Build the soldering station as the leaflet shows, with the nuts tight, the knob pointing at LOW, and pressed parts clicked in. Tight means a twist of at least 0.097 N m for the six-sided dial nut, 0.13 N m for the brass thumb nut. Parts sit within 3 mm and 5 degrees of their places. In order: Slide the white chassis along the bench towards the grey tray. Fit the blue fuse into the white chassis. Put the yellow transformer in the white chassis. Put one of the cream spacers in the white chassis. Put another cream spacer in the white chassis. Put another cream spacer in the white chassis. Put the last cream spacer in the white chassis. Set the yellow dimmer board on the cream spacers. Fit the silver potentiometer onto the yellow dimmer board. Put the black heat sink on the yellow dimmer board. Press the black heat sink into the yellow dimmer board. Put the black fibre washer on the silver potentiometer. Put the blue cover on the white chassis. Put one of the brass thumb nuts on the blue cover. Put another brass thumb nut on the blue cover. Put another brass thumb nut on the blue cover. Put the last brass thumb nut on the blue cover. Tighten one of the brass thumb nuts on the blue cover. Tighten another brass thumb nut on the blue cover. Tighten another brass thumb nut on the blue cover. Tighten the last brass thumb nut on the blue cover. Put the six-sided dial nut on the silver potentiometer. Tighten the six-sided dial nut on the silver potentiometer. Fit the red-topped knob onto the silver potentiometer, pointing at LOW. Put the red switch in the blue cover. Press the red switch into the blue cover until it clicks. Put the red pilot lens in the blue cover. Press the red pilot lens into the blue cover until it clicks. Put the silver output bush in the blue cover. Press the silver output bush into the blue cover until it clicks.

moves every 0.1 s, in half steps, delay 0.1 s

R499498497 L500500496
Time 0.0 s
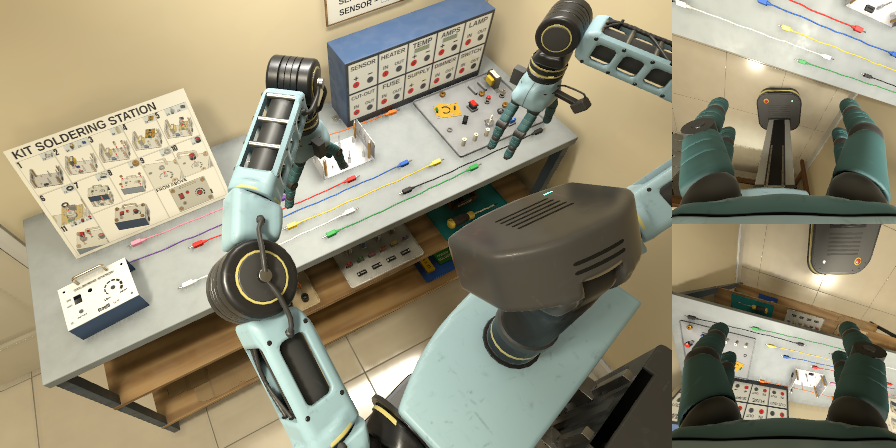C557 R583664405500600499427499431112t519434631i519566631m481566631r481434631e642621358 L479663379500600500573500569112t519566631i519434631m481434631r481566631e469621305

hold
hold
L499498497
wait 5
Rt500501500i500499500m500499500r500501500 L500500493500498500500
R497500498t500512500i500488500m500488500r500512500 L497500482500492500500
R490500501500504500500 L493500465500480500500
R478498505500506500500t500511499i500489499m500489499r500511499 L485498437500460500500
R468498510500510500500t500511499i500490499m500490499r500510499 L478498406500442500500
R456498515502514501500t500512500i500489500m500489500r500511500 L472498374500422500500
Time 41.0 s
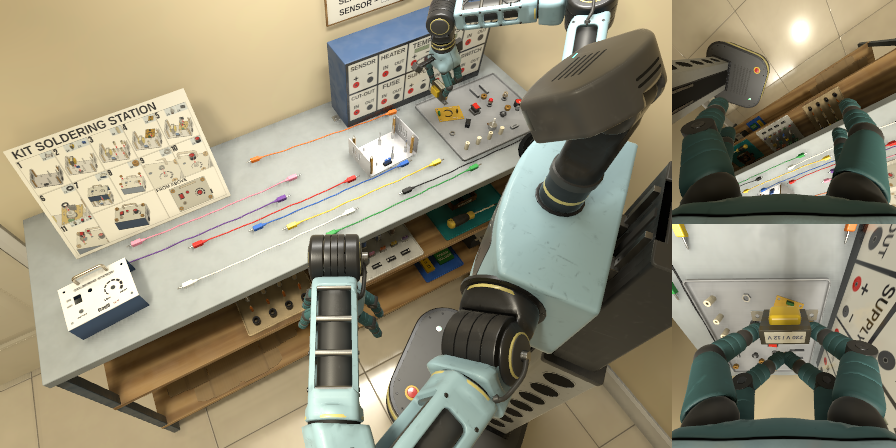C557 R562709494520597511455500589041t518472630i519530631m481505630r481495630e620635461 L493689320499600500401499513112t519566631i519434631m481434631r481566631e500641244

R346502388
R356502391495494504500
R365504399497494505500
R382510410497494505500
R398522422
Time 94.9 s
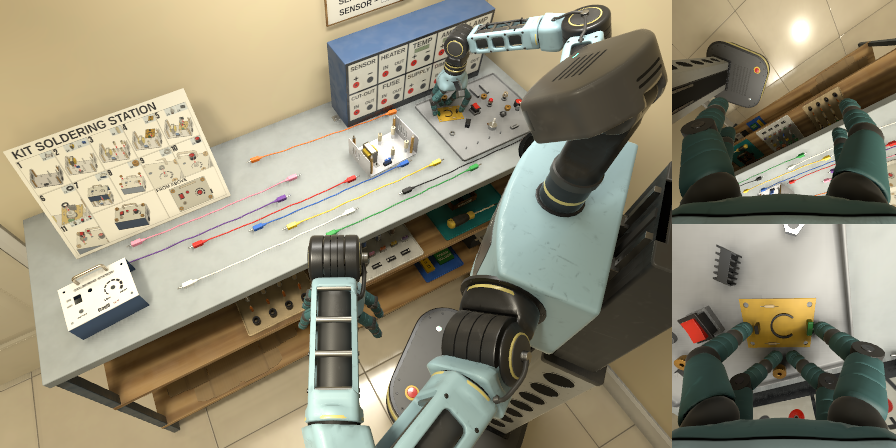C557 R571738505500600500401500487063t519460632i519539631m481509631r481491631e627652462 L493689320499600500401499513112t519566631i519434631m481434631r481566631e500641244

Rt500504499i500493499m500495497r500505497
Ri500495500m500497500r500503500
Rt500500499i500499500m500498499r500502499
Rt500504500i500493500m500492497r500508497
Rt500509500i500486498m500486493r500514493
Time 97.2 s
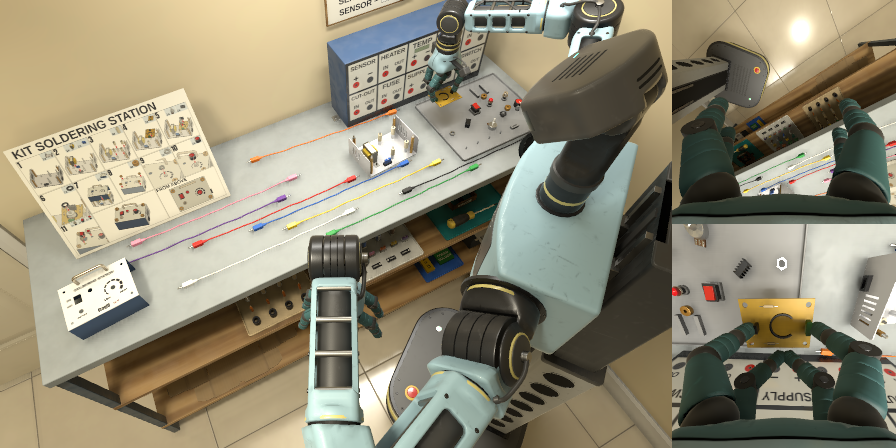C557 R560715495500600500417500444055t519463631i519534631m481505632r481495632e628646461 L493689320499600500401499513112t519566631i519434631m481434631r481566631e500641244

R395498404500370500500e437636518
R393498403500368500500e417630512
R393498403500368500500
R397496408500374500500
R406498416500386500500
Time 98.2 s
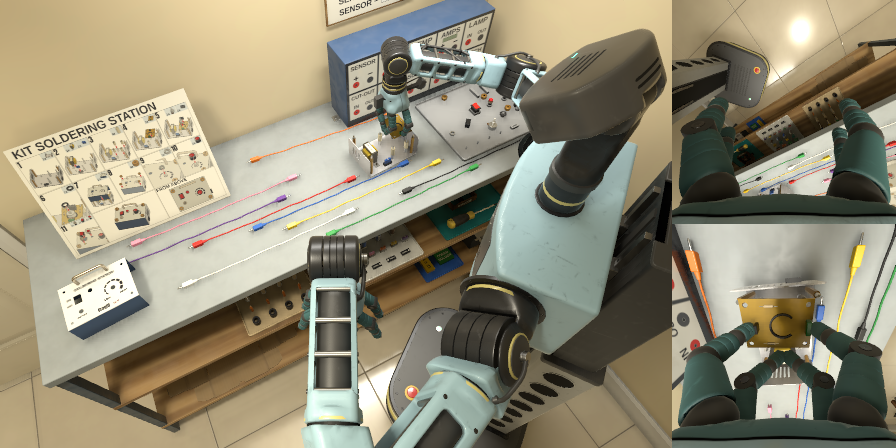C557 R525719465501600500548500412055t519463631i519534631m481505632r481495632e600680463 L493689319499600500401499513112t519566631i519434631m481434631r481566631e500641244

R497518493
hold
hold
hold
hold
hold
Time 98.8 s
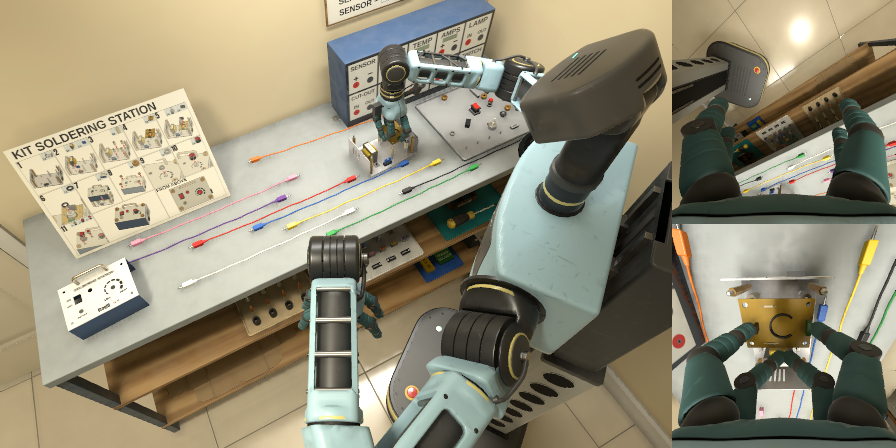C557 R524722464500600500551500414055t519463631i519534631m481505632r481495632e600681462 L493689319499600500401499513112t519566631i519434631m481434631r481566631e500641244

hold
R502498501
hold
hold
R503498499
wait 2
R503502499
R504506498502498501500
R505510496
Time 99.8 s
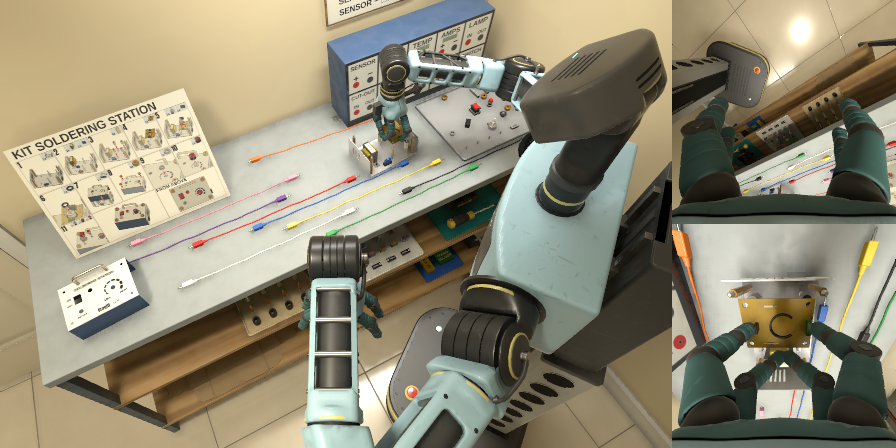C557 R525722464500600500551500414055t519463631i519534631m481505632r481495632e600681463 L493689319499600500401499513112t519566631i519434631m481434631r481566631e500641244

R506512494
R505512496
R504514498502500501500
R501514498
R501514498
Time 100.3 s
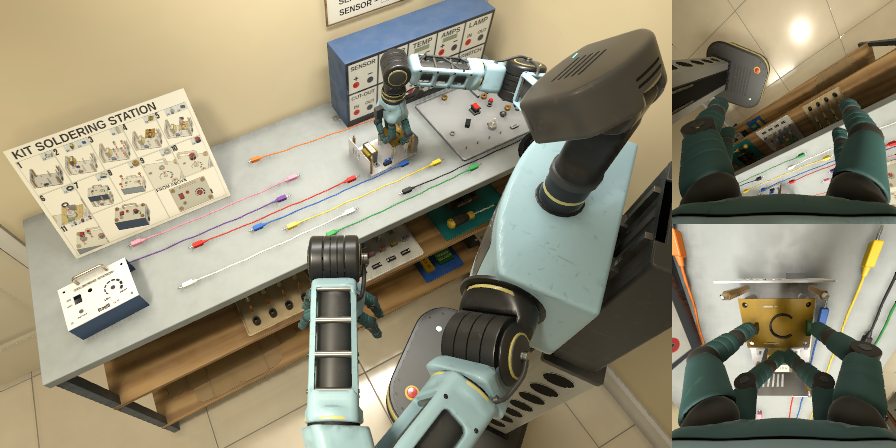C557 R525725464499600501552501415055t519463631i519534631m481505632r481495632e601682462 L493689319499600500401499513112t519566631i519434631m481434631r481566631e500641244

R501512498
R503512499
R503510499
hold
R501498498
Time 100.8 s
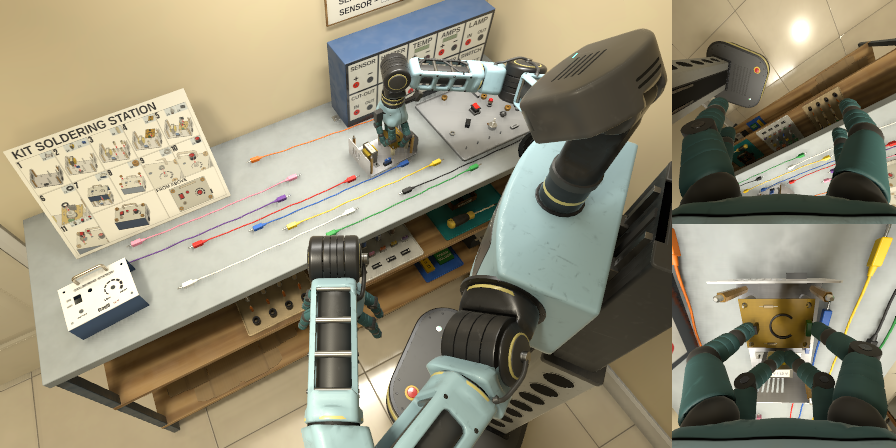C557 R525727464499600501552502415055t519463631i519534631m481505632r481495632e602682462 L493689319499600500401499513112t519566631i519434631m481434631r481566631e500641244

hold
hold
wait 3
R503500499t500510499i500484497m500483491r500517491
Rt500504500i500493500m500492497r500508497
Rt500499500i500501500m500501500r500499500
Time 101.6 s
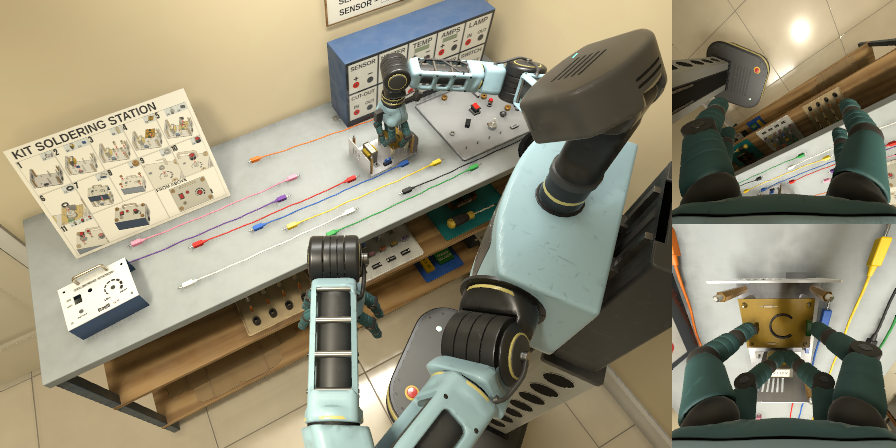C557 R525727464499600501552502415055t519463631i519534631m481506632r481495632e601682462 L493689319499600500401499513112t519566631i519434631m481434631r481566631e500641244

Rt500497500i500503500m500503500r500497500
Rt500496500i500504500m500504500r500496500
Rt500488500i500513500m500519499r500481499
Rt500485500m500532499r500468499
Rt500490500i500506500m500529499r500471499
Rt500500499i500498500
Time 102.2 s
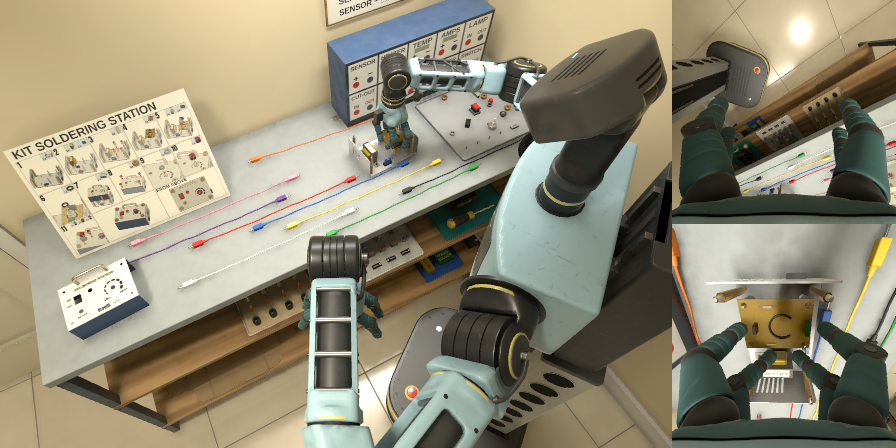C557 R525727464499600501552502415077t519451631i519545631m481523632r481478632e602682462 L493689319499600500401499513112t519566631i519434631m481434631r481566631e500641244

Rt500507500i500494500m500508499r500492499
Rt500509500
Rt500508501
hold
Rt500503500
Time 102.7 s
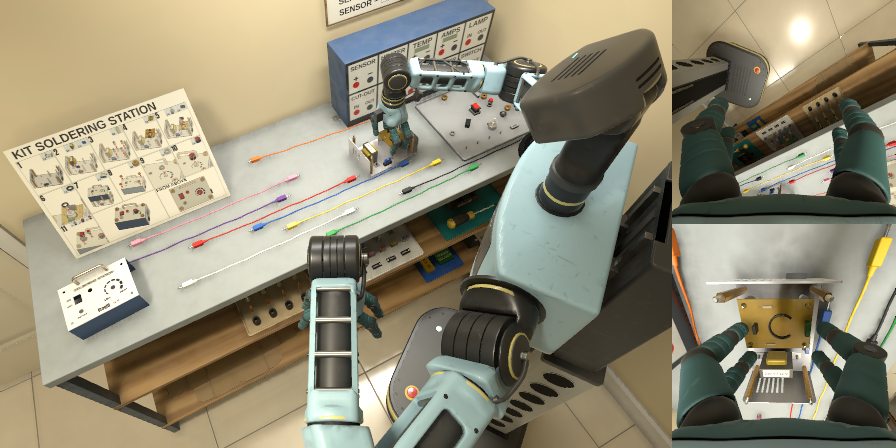C557 R525727464499600501552502415069t519456631i519542631m481541631r481460631e602682462 L493689319499600500401499513112t519566631i519434631m481434631r481566631e500641244

hold
R501486498
R501470498
R504454500500502500500
R509446501500508500500
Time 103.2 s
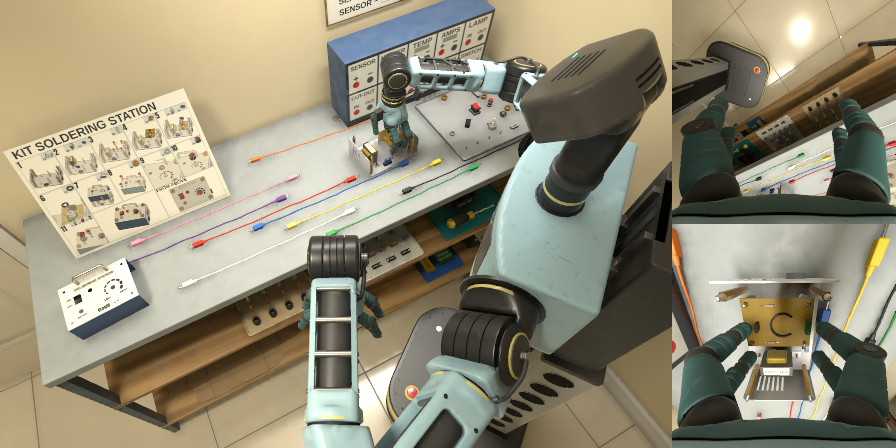C557 R525726464499600501552502415066t519459631i519541631m481541631r481459631e601682462 L493689320499600500401499513112t519566631i519434631m481434631r481566631e500641244

R515454502500520500500
R524470503500532500500t500502500i500498500m500498500r500502500
R534486507500548500500t500512500i500488500m500488500r500512500
R544494509500560500500t500512500
R554498512500574500500t500512500i500488500m500488500r500512500
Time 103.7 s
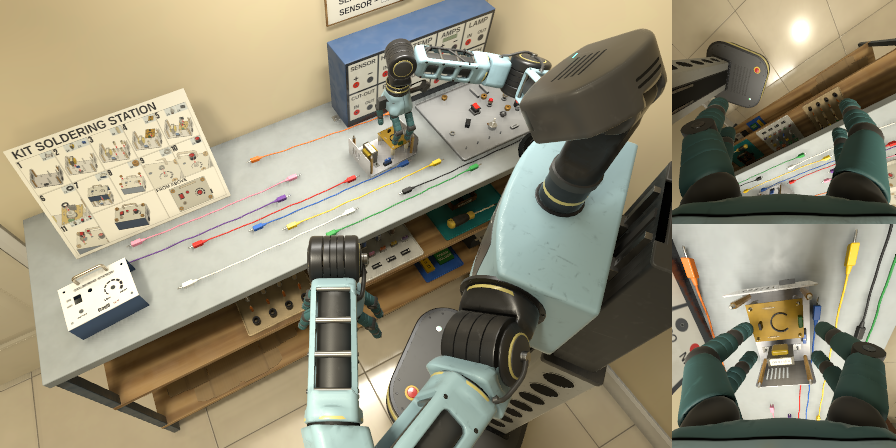C557 R528718464499600502539502408059t519463631i519538631m481538631r481462631e604679463 L493689319499600500401500513112t519566631i519434631m481434631r481566631e500641244

R562498515500586500500t500512500i500488500m500488500r500512500
R569498514497598501500t500511500i500488500m500487500r500512500
R575498516497608501500t500503499i500496499m500495499r500505499
R581498517498616499500t500502500i500498500m500498500r500502500
R585498518500624500500t500502500i500497499m500496499r500504499
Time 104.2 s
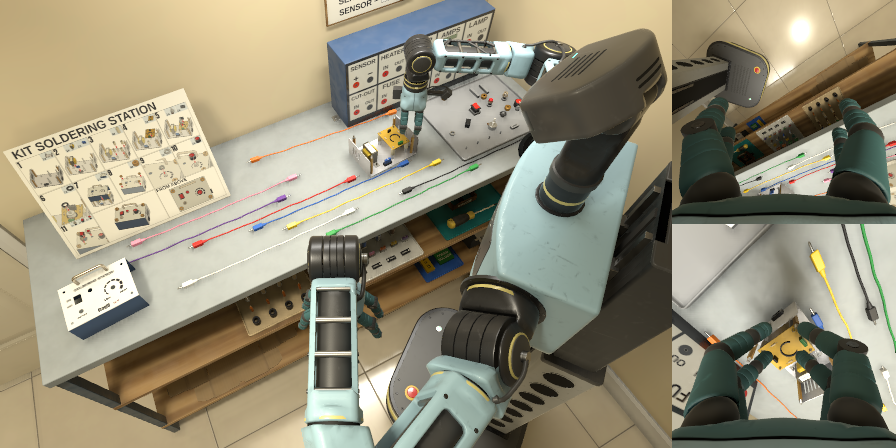C557 R540718467500600501480501402025t519480631i519521631m481521631r481479631e617671464 L493689320500600500401500513112t519566631i519434631m481434631r481566631e500641244

R590498518500630500500t500507498i500490497m500490497r500510497e561318477
R594498519500634500500t500501500i500498500m500499500r500501500
R598496521499640502500t500503499i500495499m500495499r500505499
R601496523499644502500t500498501i500502501m500502501r500498501
R603496524499646502500t500503499i500495499m500495499r500505499
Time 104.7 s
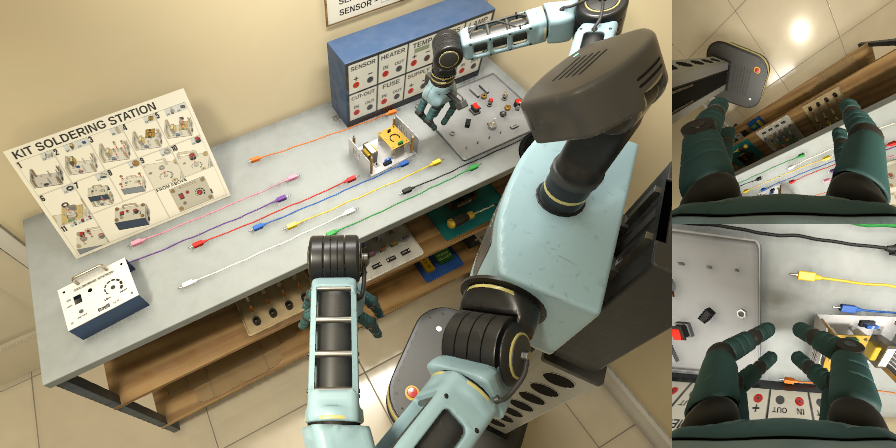C557 R558718471501600501412501453017t519483630i519517630m481516630r481484630e629639459 L493689320499600500401500513112t519566631i519434631m481434631r481566631e500641244

R603498524499644502500t500499501i500501501m500502501r500498501
R601498523499642502500
R598498521500640500500
R595498521500638500500
R592498519500634500500e507452455
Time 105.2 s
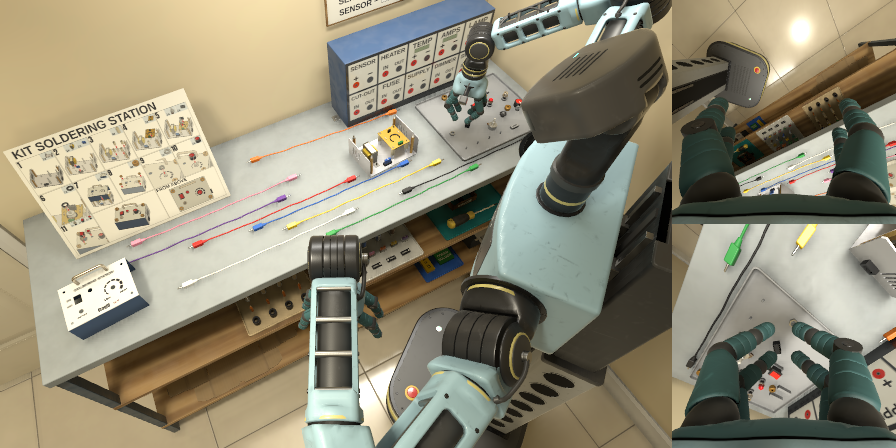C557 R577718476500600500412500548017t519483631i519516631m481516631r481484631e635622447 L493689320499600500401500513112t519566631i519434631m481434631r481566631e500641244

R587498519500626500500
R584498517500618500500
R578498518500610500500
R572498517501602498500
R564498514501590498500
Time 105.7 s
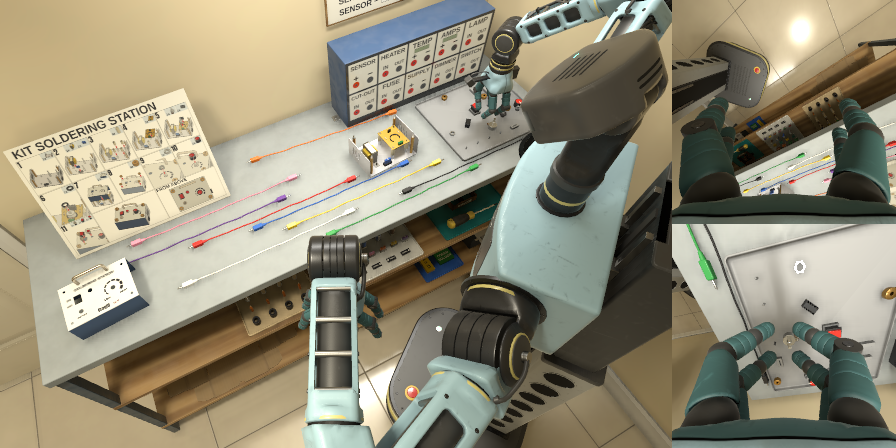C557 R594718480500600499479501598017t519483631i519517631m481517631r481483631e637614439 L493689320499600500401500513112t519566631i519434631m481434631r481566631e500641244

R556498512501578498500
R546510510500564500500
R536524506500550500500
R526538504500534500500
R515546502501522498500
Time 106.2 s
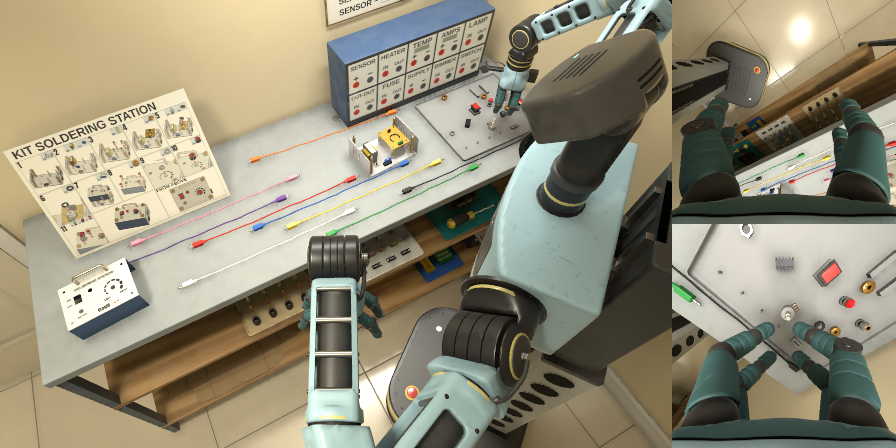C557 R605720482500600499532501595017t519483631i519517631m481517631r481483631e636611437 L493689319499600500401499513112t519566631i519434631m481434631r481566631e500641244

R507538500
hold
hold
hold
hold
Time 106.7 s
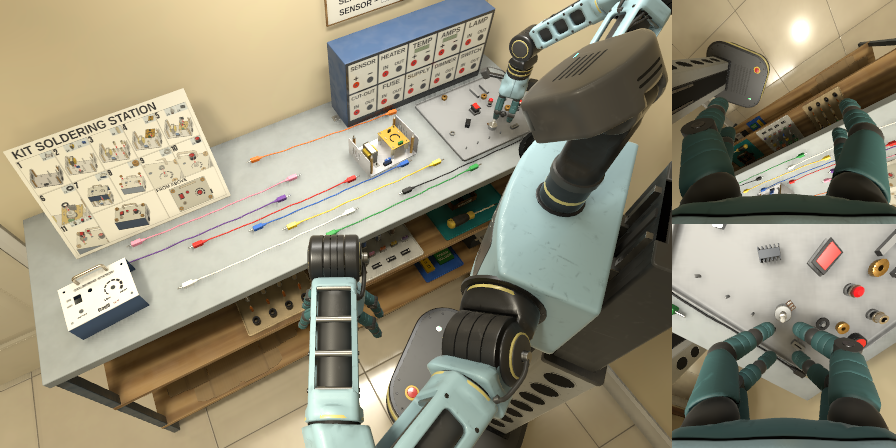C557 R607726483501600500541500591017t519483631i519517631m481517631r481483631e634613441 L493689320499600500401499513112t519566631i519434631m481434631r481566631e500641244

hold
R501516498
R501534498501500503500e489514521
R500548500e485522531
R501552498e487524532
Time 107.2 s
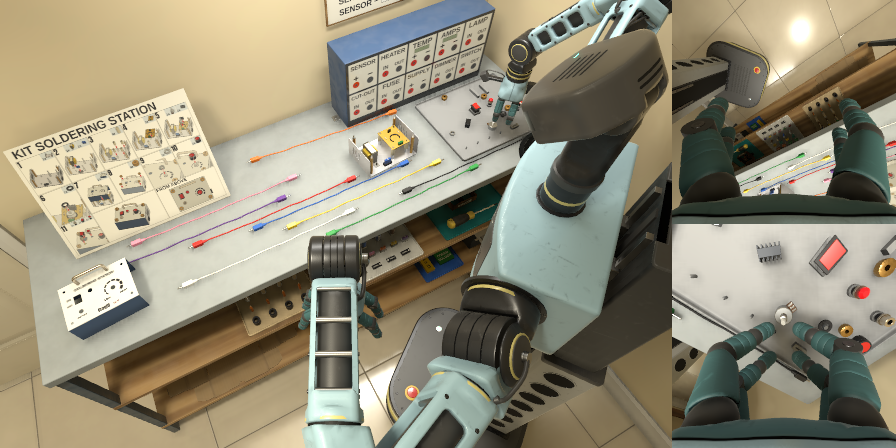C557 R607729483500600500541500591017t519483631i519517631m481517631r481483631e634614442 L493689319499600500401499513112t519566631i519434631m481434631r481566631e500641244

R500538500
hold
hold
Rt500505500i500496500m500495500r500505500
hold
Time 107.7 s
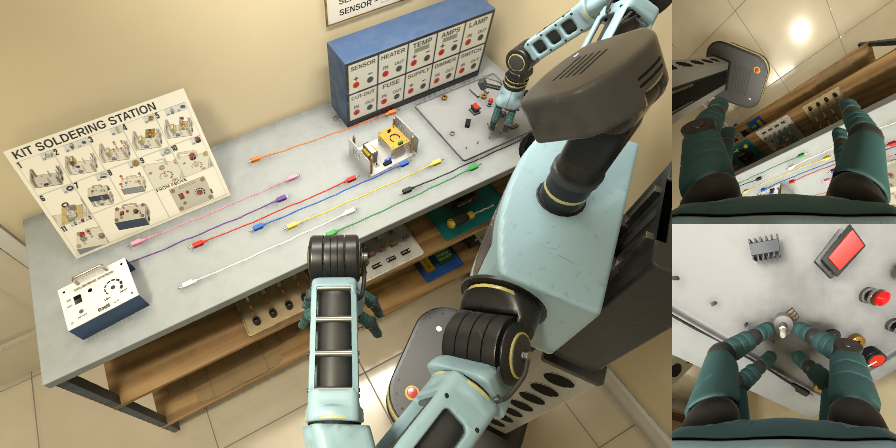C557 R606735483500600500541500591017t519483631i519517631m481517631r481483631e632618446 L493689320499600500401499513112t519566631i519434631m481434631r481566631e500641244

Rt500505500i500496500r500505500
Rt500505500i500496500m500495500r500505500
Rt500505500i500496500m500495500r500505500
Rt500501500i500501500m500495500r500505500
Ri500501500m500495500r500505500
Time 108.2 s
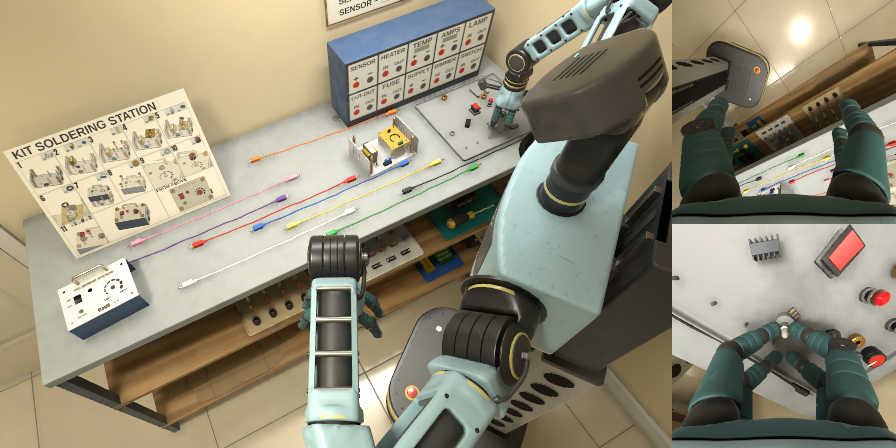C557 R606735483500600500541500591006t519490632i519512631m481509631r481491631e632618446 L493689320499600500401499513112t519566631i519434631m481434631r481566631e500641244

Rt500502499i500498499m500499500r500501500
Rt500507498i500490497m500493497r500507497
Rt500512495i500483493m500487493r500514493
Rt500514493i500479490m500482490r500518490
hold
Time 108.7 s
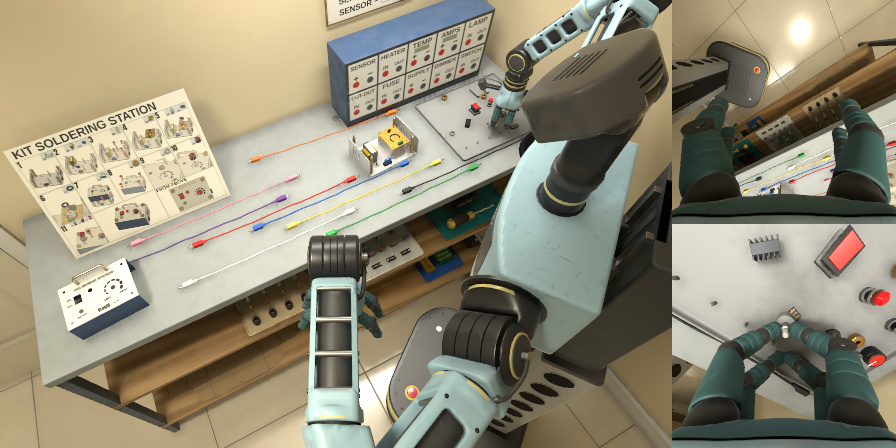C557 R606735483500600500541500591005t519491631i519512631m481506630r481495630e632618446 L493689320499600500401499513112t519566631i519434631m481434631r481566631e500641244

Rt500513494
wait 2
R501482498
R501464498
R498446496500496500500
R492438495500490500500
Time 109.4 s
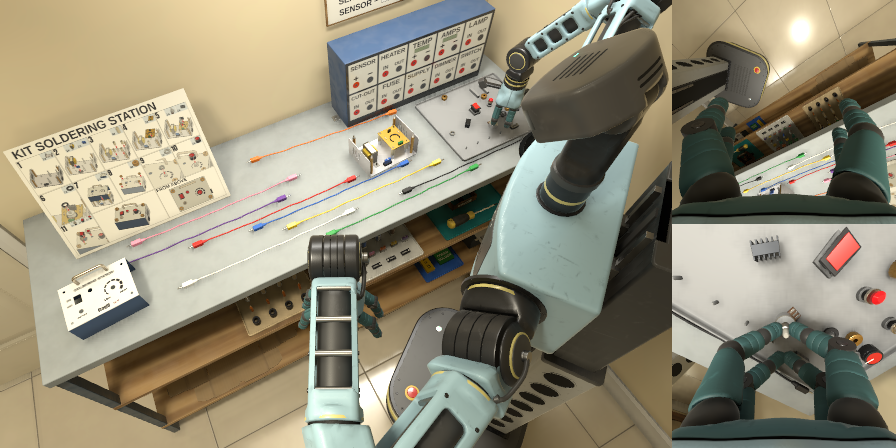C557 R606733483500600500541500591003t519492631i519512631m481506630r481495630e633616445 L493689320499600500401499513112t519566631i519434631m481434631r481566631e500641244

R478448493500476500500
R466464491500460500500
R450478490500442500500
R437484487500426500500
R422486485500410500500
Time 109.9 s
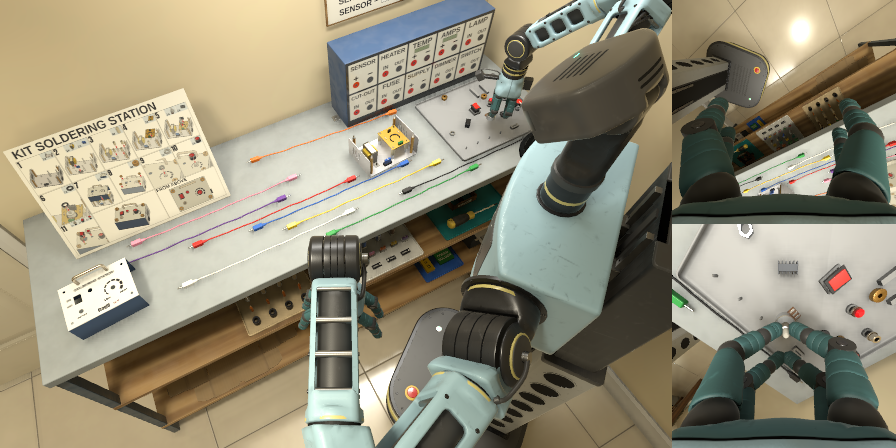C557 R602724482500600500523500597003t519492631i519512631m481506630r481495630e634613441 L493689319499600500401499513112t519566631i519434631m481434631r481566631e500641244

R415486482500398500500
R404486480500386500500
R396486478500378500500
R387486477500370500500e483548546
R383484476499366502500
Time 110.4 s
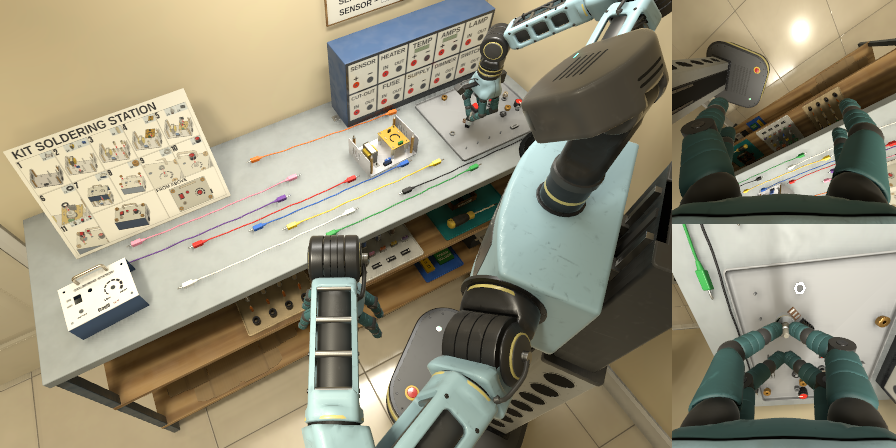C557 R584722478500600500454500589003t519492631i519512631m481506630r481495630e634619446 L493689320499600500401499513112t519566631i519434631m481434631r481566631e500641244

R381484475499362502500
R379482474499360502500
R383482476501364503500
R385484476501368503500
R398486482501380503500e456722544
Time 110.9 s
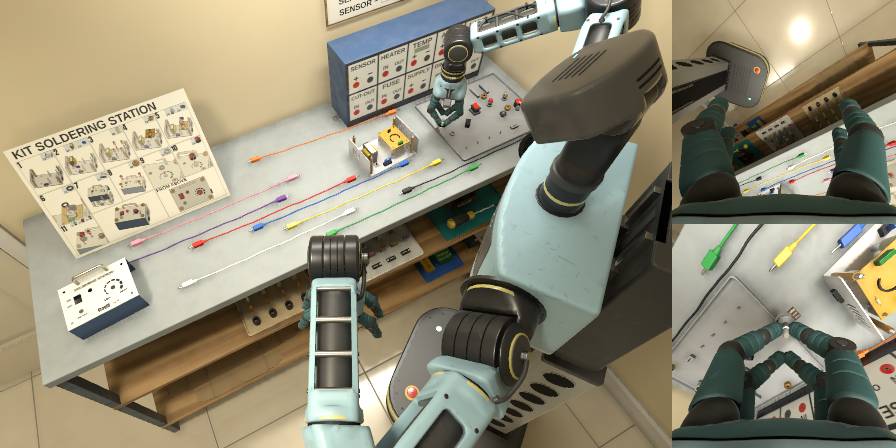C557 R560719474501600499401501515003t519492631i519512631m481506630r481495630e629634457 L493689320499600500401499513112t519566631i519434631m481434631r481566631e500641244

R408486485501390503500e438732525
R412486486502398501500e415698508
R410486482502396501500
R408486478503396499500
R412486478503402499500e401542504
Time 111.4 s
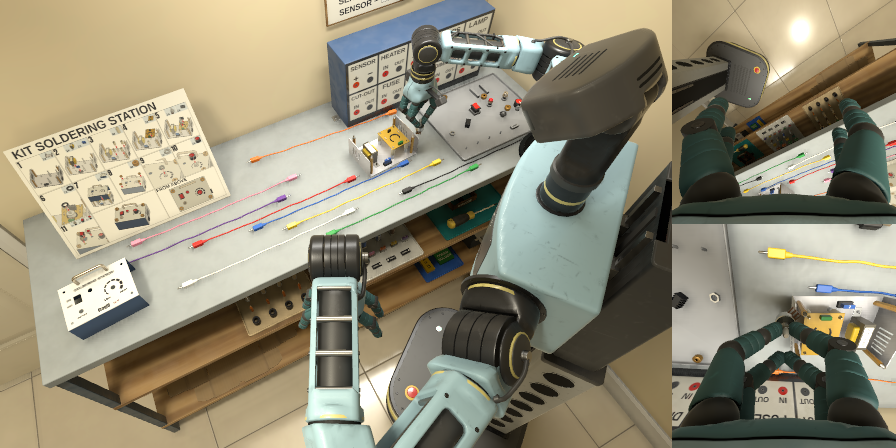C557 R541716471500600499419499441003t519492631i519512631m481506630r481495630e617672463 L493689320499600500401499513112t519566631i519434631m481434631r481566631e500641244

R424490481502414501500
R440496484502430501500
R455508489502446501500
R472520492502464501500
R484526495
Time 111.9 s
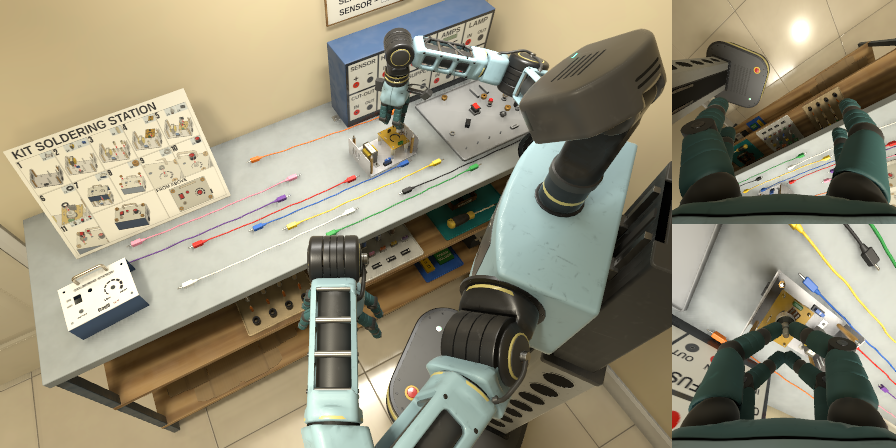C557 R526715468501600500464500407003t519492631i519512631m481506630r481495630e600679463 L493689319499600500401499513112t519566631i519434631m481434631r481566631e500641244

R494522499499490502500
R498512499
hold
R501500498
hold
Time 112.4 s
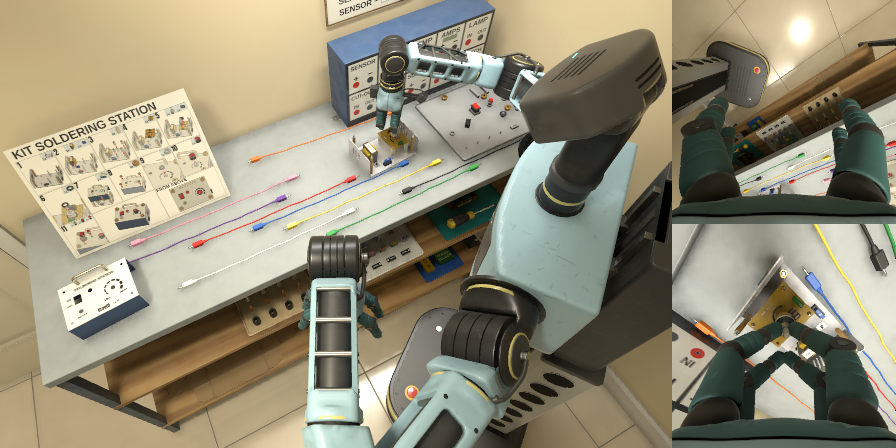C557 R524719467500600499473499404003t519492631i519512631m481506630r481495630e599680463 L493689320499600500401499513112t519566631i519434631m481434631r481566631e500641244

hold
R503500499t500512495i500479490
R503504499500498500500
R503508499500494500500
R502512501499492502500
R503514502499492502500
R504514500499494502500
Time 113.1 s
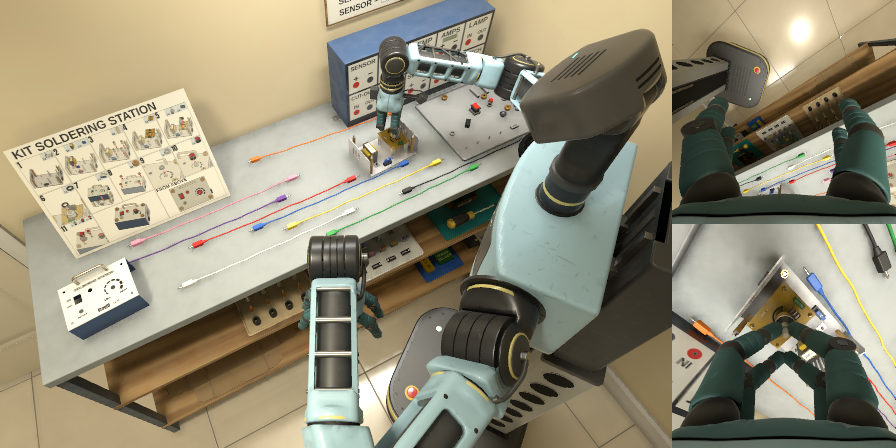C557 R524720467500600499475499403003t519492631i519511631m481506630r481495630e599681463 L493689319499600500401499513112t519566631i519434631m481434631r481566631e500641244

R503514499499494502500
R503514499
R503512499
R501510498
R501498498
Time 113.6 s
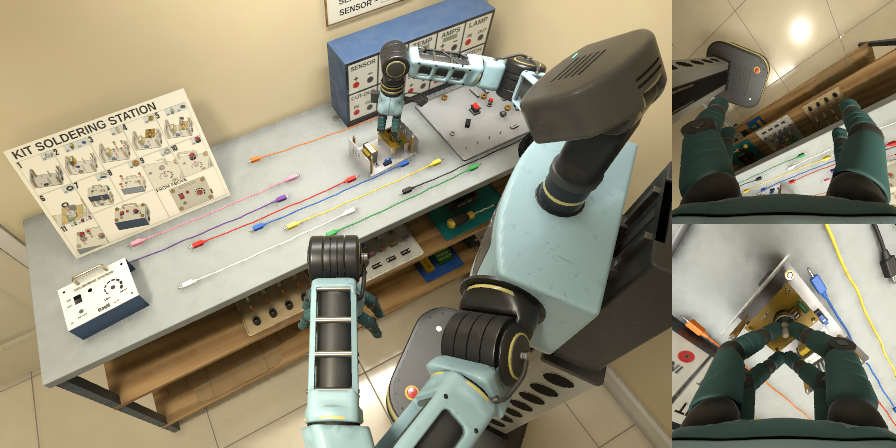C557 R525723468499600498479498402003t519492631i519511631m481506630r481495630e601681463 L493689320499600500401499513112t519566631i519434631m481434631r481566631e500641244

hold
hold
hold
hold
hold
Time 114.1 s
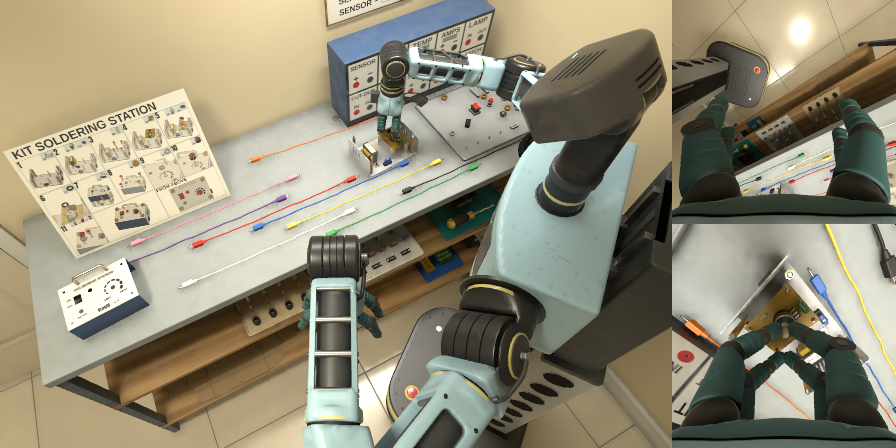C557 R525723468499600498479498402003t519492631i519511631m481506630r481495630e600681463 L493689320499600500401500513112t519566631i519434631m481434631r481566631e500641244

Rt500513494i500478488m500482490r500518490
R503502499t500522487i500465476m500469478r500531478
R503504499t500532477i500454458m500458460r500541460
R501508498t500533476i500454456m500458458r500542458
R501510498
R501514498i500454456
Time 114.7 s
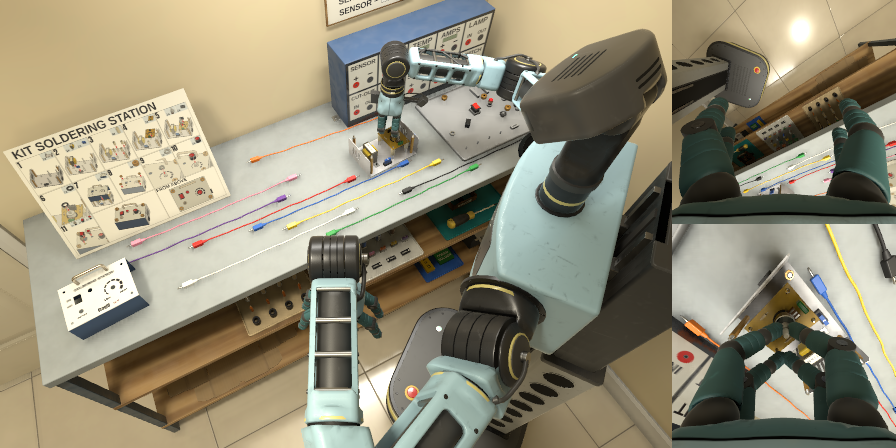C557 R525723468499600499479498402002t519493630i519511631m481505630r481496630e601681463 L493689319499600500401499513112t519566631i519434631m481434631r481566631e500641244

R500518500
R502522501
R502526501t500533475i500454458
R502528501
R502532501
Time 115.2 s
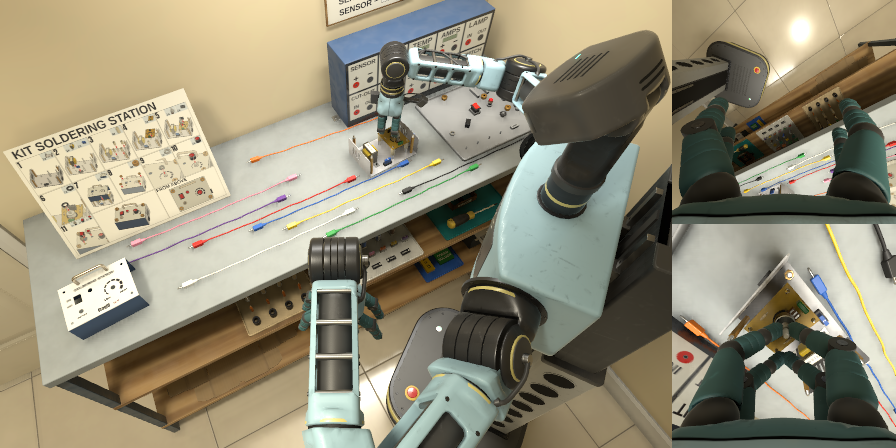C557 R525723468499600499479499402002t519493630i519511630m481505630r481496630e600681462 L493689319499600500401499513112t519566631i519434631m481434631r481566631e500641244

R501502503
R502500501
hold
hold
hold
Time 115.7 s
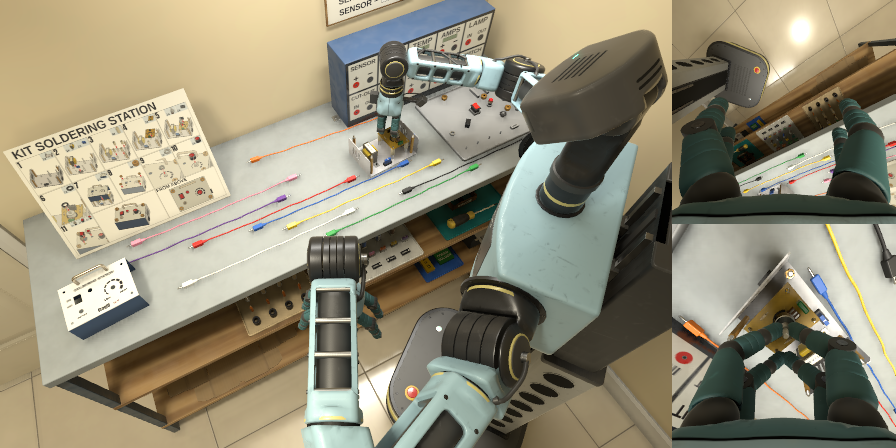C557 R524724468500600498479498402001t519493630i519511630m481505630r481496630e600681463 L492689320500600500401500513112t519566631i519434631m481434631r481566631e500641244

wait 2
Rt500520488i500470481m500472480r500528480
Rt500502499i500497499m500497499r500503499
Rt500498500i500502500m500502500r500498500
Rt500496500i500504500m500504500r500496500
R501502498t500494500i500505500m500507500r500493500
Rt500493501i500505500m500507500r500493500
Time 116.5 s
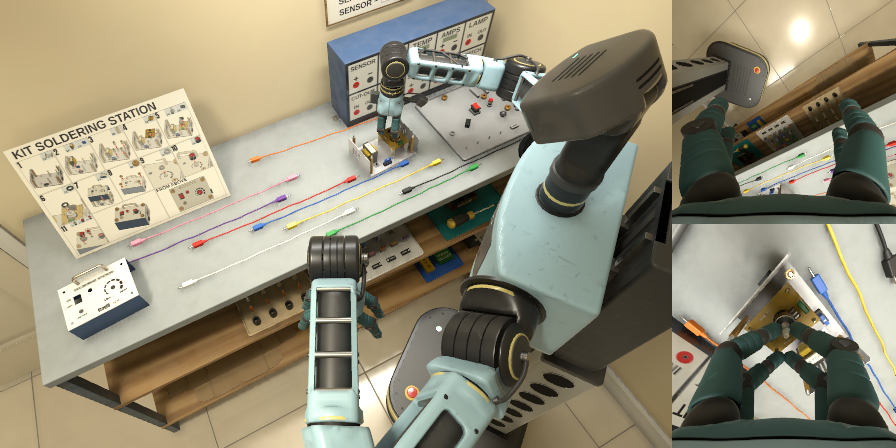C557 R524724468499600498479498402007t519490630i519514631m481508630r481493631e600681463 L493689319499600500401499513112t519566631i519434631m481434631r481566631e500641244

Rt500496501i500503501m500506501r500494501
Ri500501501
R503492499i500498500r500497500
R503476499
R507456500m500501500r500499500
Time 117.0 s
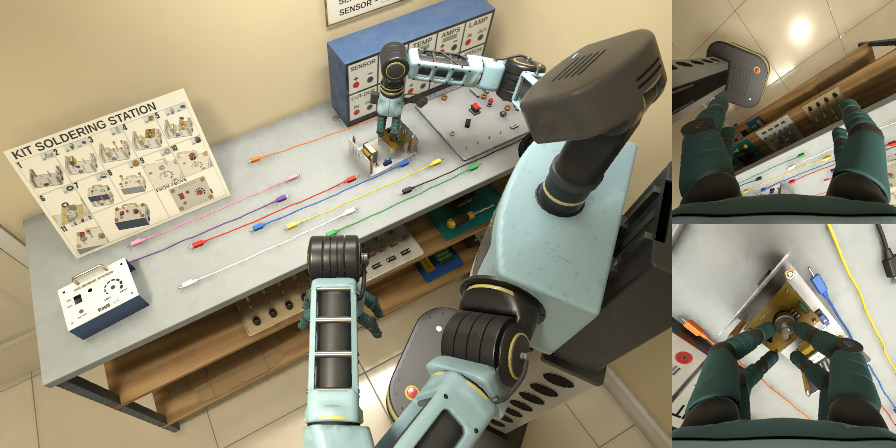C557 R524724468499600499479498402017t519484631i519517631m481515631r481485631e600681463 L493689319499600500401499513112t519566631i519434631m481434631r481566631e500641244

R514438504
R533436511t500492500i500508500m500509500r500492500e523464512
R563448523501502498500e558448513
R600466536501504498500r500493500
R632482549501506498500
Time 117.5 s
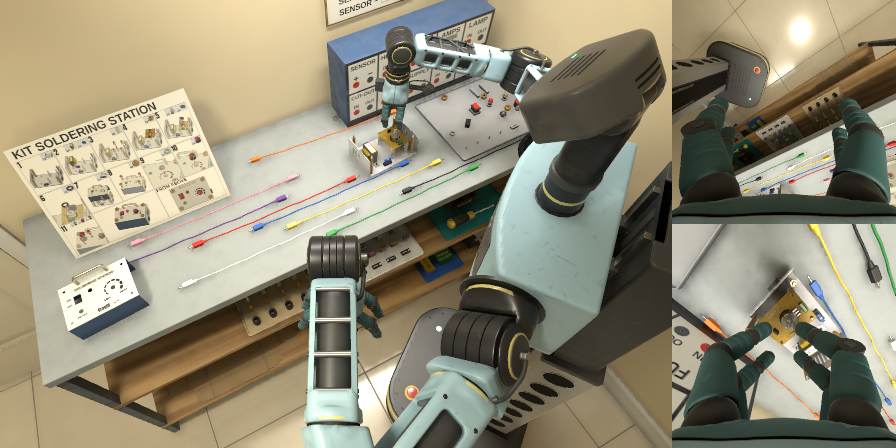C557 R529714469499600499479499402026t519478631i519521631m481521631r481479631e604676464 L492689319500600500401500513112t519566631i519434631m481434631r481566631e500641244

R653492557501506498500
R664496562501506498500e630288454
R665508560501506498500
R661532560503508499500
R647558556
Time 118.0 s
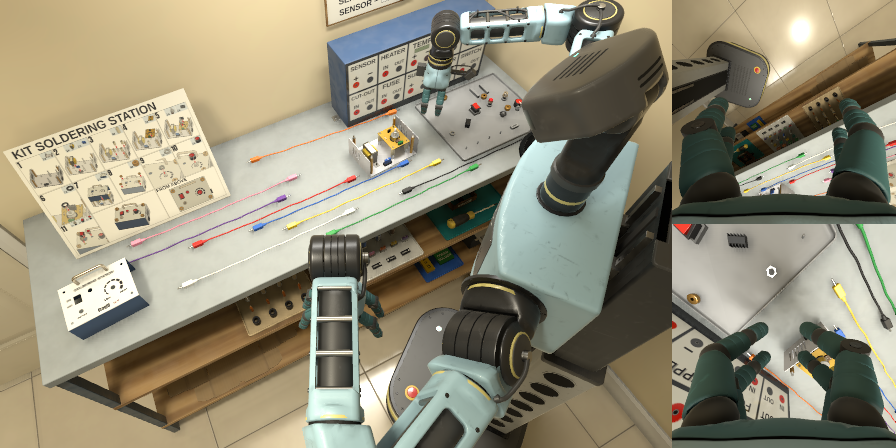C557 R557713480499600499475499403031t519476631i519524631m481524631r481476631e630644460 L493689320499600500401499513112t519566631i519434631m481434631r481566631e500641244

R621582547503506499500
R589590534
R552582518
R526562507
R511536502
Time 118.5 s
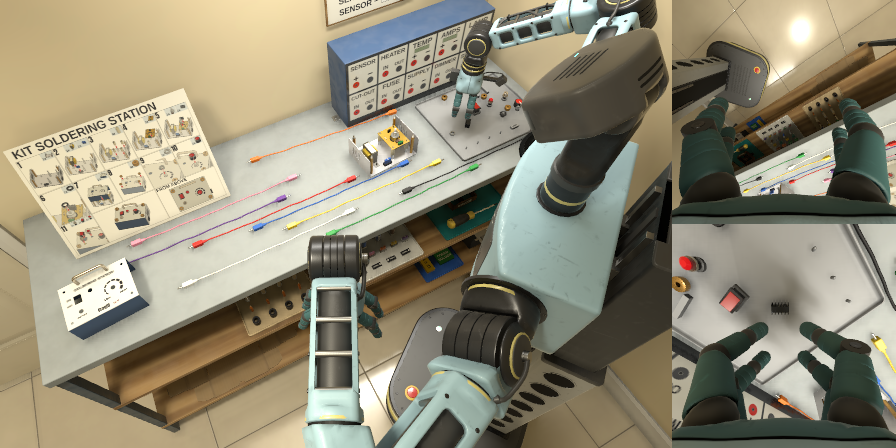C557 R579728489499600500472500404032t519476631i519524631m481524631r481476631e635633453 L493689320499600500401500513112t519566631i519434631m481434631r481566631e500641244

hold
hold
hold
hold
R499500497
R499506497500502500500
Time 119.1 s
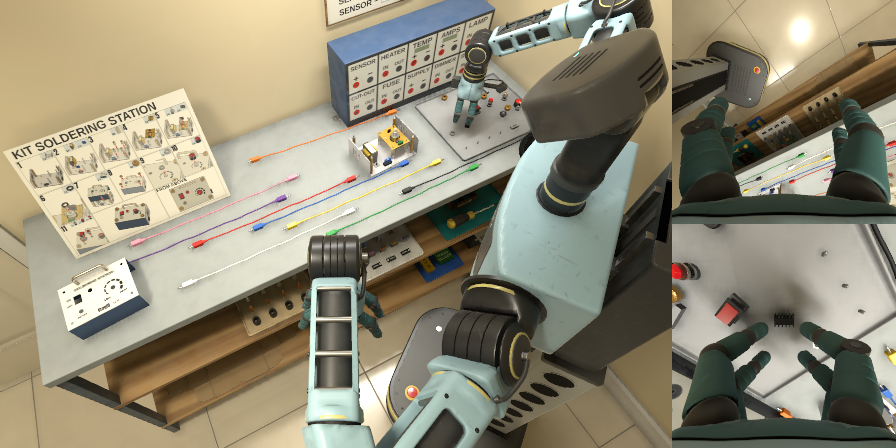C557 R580732490500600501472501404032t519476631i519524631m481524631r481476631e634635455 L493689320499600500401499513112t519566631i519434631m481434631r481566631e500641244

R501510498
R501514498
R501514498
R501514498
R501514498
